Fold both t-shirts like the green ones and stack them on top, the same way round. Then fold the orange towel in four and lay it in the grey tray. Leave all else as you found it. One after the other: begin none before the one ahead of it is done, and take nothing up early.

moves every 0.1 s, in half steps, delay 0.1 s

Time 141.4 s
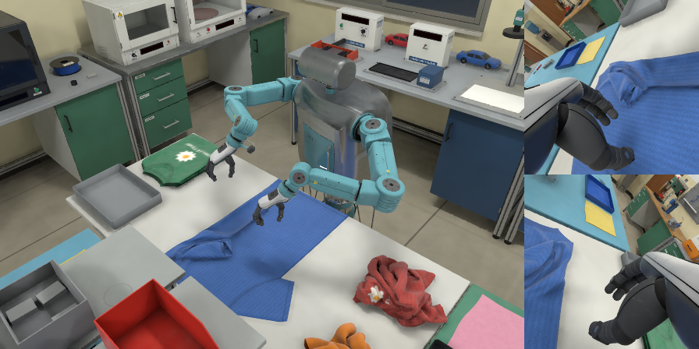C537 R455745579500600500403500477045t515517624i521577626m504577625e466704657 L499760534500600500599500514045t515484624i521423625m504423625e593723519

R516506499500486500500t500505500m500499500 L509500479500496500500t500491499i500506500m500503500
R521508497500482500500t501518497i500488498m500495499 L513500472500494500500t500498500i500502500m500501500
R523510498500480500500t500502500i500498500m500498500 L513500470500494500500t500494500i500504500m500502500
R525510498500478500500t500511498i500492498m500495499 L515502468500494500500t500502500i500499500m500501500
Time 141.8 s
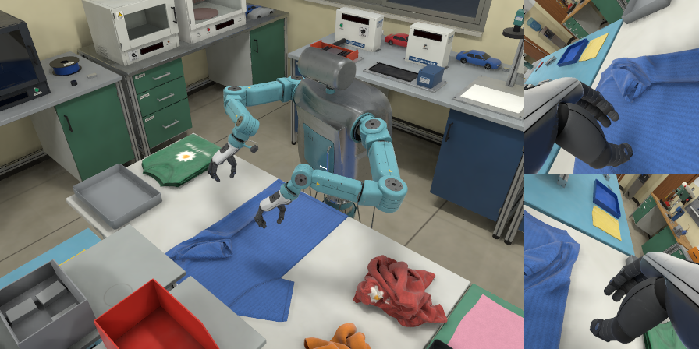C537 R458746579500600500405500469035t516523624i521572625m504574625e466705658 L501760530500600500599500516036t515478624i521428625m504426625e595723519

R527510496500476500500t499493502i500504501m500500501 L516502466500494500500t500501500
R529512497500474498500t499495501 L516502464500492500500
R531514497500474498500 L514502462500492500500
R535514495500472500500 L514504462500492500500
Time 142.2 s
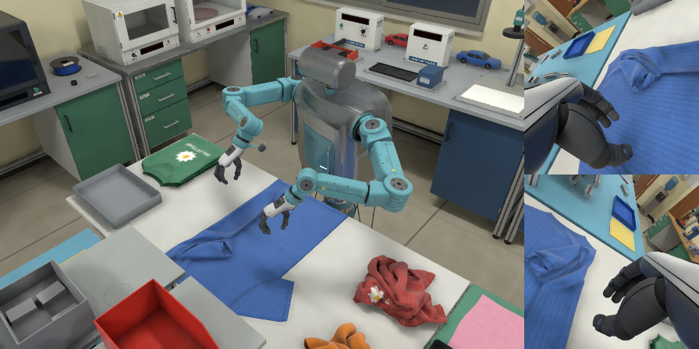C537 R464748578500600500412500453031t515525624i521570625m504572625e464707660 L504760522500600500598500521037t515479624i521427625m504427625e599723519

R537514496500470500500 L517506460500492500500
R539516496500470500500 L517506458500490500500
R541516496500468500500e497506506 L515506458500490500500
R543518495500466498500e497506506 L513508456498490500500
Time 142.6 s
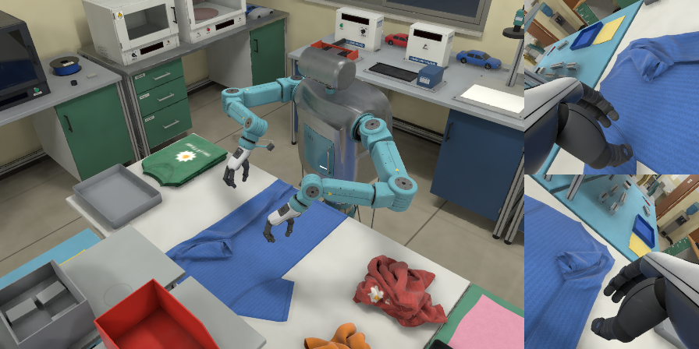C537 R471751577499600500424500435035t515522624i521572626m504572625e463710662 L507761514500600501596500527038t515479624i521427625m504427625e603722519

R545518495500466498500 L513508456498490500500
R547518495500466498500 L513510457500490500500
R550518494498466500500 L513510457500490500500
R552518494498464500500 L511510457500490500500
